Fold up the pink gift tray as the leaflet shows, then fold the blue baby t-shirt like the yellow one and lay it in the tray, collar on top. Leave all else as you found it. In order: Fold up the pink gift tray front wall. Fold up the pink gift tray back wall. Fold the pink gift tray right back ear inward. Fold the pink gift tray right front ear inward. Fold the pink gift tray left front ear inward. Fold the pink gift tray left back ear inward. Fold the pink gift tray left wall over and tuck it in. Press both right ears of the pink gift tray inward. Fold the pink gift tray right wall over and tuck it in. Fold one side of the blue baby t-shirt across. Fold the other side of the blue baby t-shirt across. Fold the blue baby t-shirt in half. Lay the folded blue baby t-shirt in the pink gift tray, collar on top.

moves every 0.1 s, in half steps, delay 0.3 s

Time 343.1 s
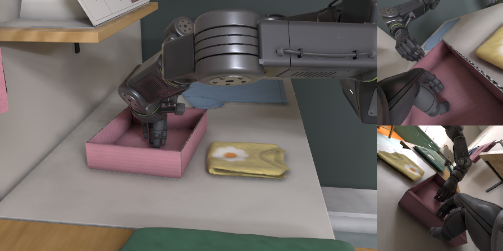C522 R485593520496599485475485404028t513519605i517559605m503560605r489560602l477561591e556559580 L478606480500600506487506401028t512480604i517440605m504440605r490440603l477438591e509534398

hold
Ri501501501 Lt502506502
Rm500500502
hold
Lt502506501
R500514500 L501516498
R500498500i501501501 L501508498
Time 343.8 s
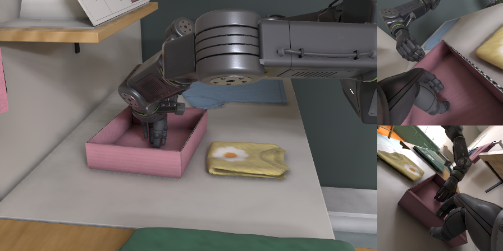C522 R485593520495599485475484405028t513519605i518559605m504560605r489560602l477561591e556560580 L478606480500600506487506401027t512480605i517440605m504440605r490440603l477438591e509534398

R500484500 L501500498
R501470498e496480502 L501490498
R512462494503498500500i499499500e502478507 L502480497
R531462486503496500500i499499499m500500499e507478510 L504470495503498500500
R550468478503494500500 L506464495504496501500t499498500
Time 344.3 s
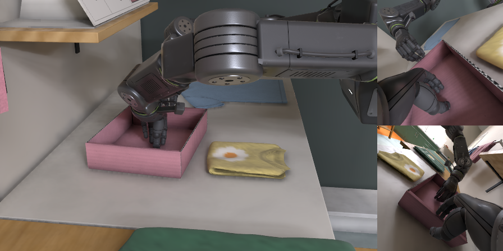C522 R485592520496599486475485404029t513519605i518560606m503560606r489560602l477561591e556559580 L478606480501600506486506401028t513481605i517440605m504440605r490440603l477438591e509534398

R565476471503492500500 L506464492504492501500t499496499
R569484465503492500500 L506462489506488499500
R567492461501492498500 L508462483506488499500t499497499
R564496458501492498500 L510462480506486499500
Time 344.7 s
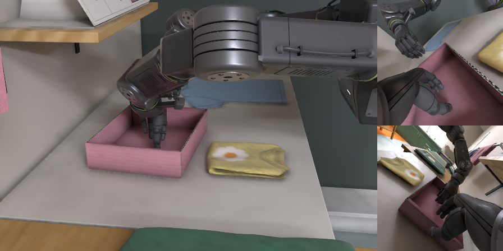C522 R490586518497599487477487404028t513519605i518559605m503560605r489560602l477561591e559555583 L478602480501600507488507401032t514485606i517440605m504440605r490440603l477438591e510531395

R561500456501492498500 L511464476506486499500
R559500452503492500500 L511468473506486499500
R557500448501492498500 L506470472506486499500
R556500447501492498500 L505476471506486499500
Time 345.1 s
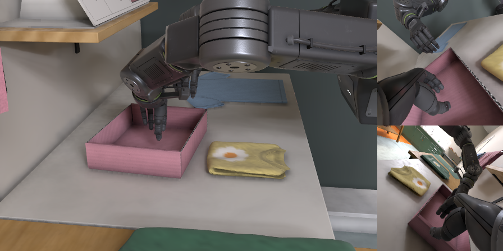C522 R502585511497599489482488402028t513519605i518559605m503560605r489560602l477561591e562555585 L480595477500599511496511401028t512481604i517440605m504440605r490440603l477438591e512526390

R554500443501492498500 L502480471503484500500
R553500440503494500500e481498488 L502482471500484500500
R550500438503494500500e477496487 L500484470500484500500
R548502436503494500500 L500484467500484500500
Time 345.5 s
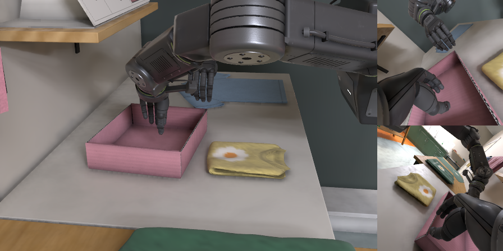C522 R510585503498599490486490402028t513519605i518559605m503560605r489560602l477561591e561555584 L480591473500599514504514401028t512481604i517440605m504440605r490440603l477438591e516522384

R544502436500492500500 L500488467500484500500
R541502436500492500500 L498488466500484500500
R538502436500494500500 L498490466500484500500
R537500438501494498500 L498492466500486500500
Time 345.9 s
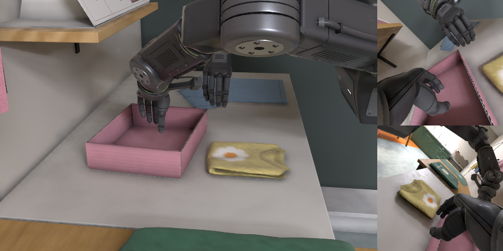C522 R518585493499600492489491401028t513519605i518559605m503560605r489560602l477561591e557555582 L480588468498599514513514402028t512481604i517440605m504440605r490440603l477438591e519518381

R533500440 L500494467500486500500
R529500442503494500500 L499494469500488500500
R526502447 L499496472498488499500
R520502457 L499498479
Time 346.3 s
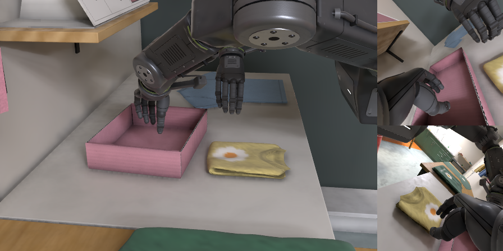C522 R525585482499600492493492401028t513519605i518559605m503560605r489560602l477561591e550556576 L479586462497599514523514404028t512481604i517440605m504440605r490440603l477438591e522515377

R512502474500498500500 L500498487
R507500488 L501498496500498500500
L501498498
hold
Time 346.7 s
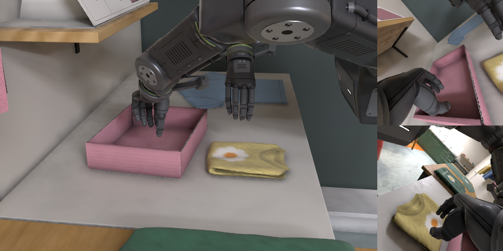C522 R528586474500600493495493400028t513519605i518559605m503560605r489560602l477561591e545557571 L479586458497599513527514405028t512481604i517440605m504440605r490440603l477438591e524514375

hold
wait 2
R503500502
hold
hold
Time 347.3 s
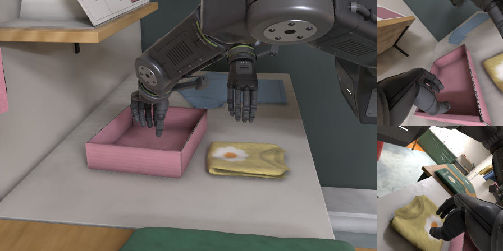C522 R528586473500600493496493400028t513519605i518559605m503560605r489560602l477561591e544557570 L479586457497599513528514405028t512481604i517440605m504440605r490440603l477438591e524514375

hold
hold
B499494498
B497485495
R505498506 B495474492
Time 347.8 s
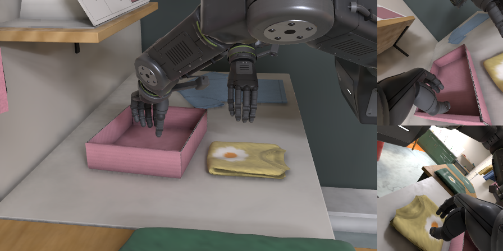C522 R528586474500600493495493400028t513519605i518559605m503560605r489560602l477561591e545557571 L479586457497599513528514405028t512481604i517440605m504440605r490440603l477438591e524514375

L506496509499500502500 B493464489
L505498506 B491454487
B489447484
B488442482
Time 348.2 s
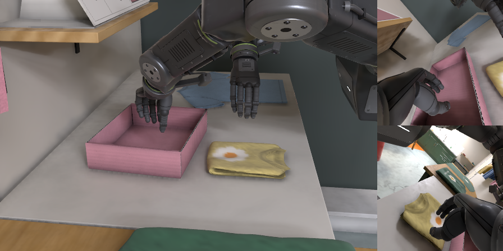C522 R533586488500600493493493400028t513519605i518559605m503560605r489560602l477561591e551557583 L483586473497599514525514404028t512481604i517440605m504440605r490440603l477438591e526513387

B487438481
B487436481
B487436481
B487437481
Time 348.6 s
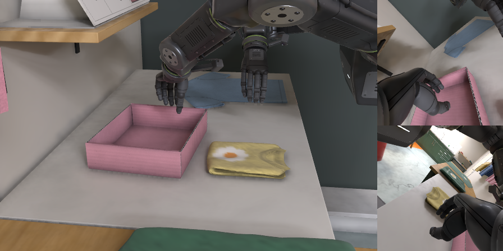C522 R544586517499600493487493401028t513519605i518559605m503560605r489560602l477561591e566557609 L493586505497599514520514403028t512481604i517440605m504440605r490440603l477438591e531513415

R501500498 B487441482
B489447483
B491454485
B492462488
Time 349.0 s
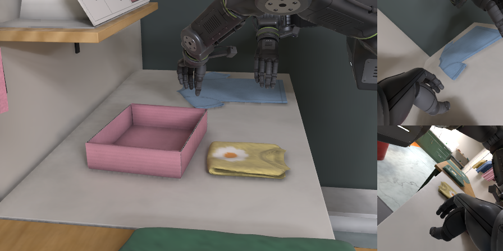C522 R557586547499600493482493402028t513519605i518559605m503560605r489560602l477561591e584557637 L506586537498599513515514402028t512481604i517440605m504440605r490440603l477438591e538514446

B494471492
B497482495
B499493498
hold
